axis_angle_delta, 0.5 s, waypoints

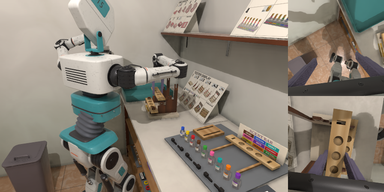R 503 -146 948, -1 0 -100, -68 74 0, 52. L 351 266 1116, 0 0 -100, 50 -86 0, 128. Base. Camera -590 -781 1407, 77 53 -36, 57 -82 -1

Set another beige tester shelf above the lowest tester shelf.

right position: 0.4 -0.5 -1.3; rotation: 0.52 -0.80 0.28 0.4; gripper: 4.1
left position: 0.0 0.0 0.0
base: 0.0 0.0 0.0
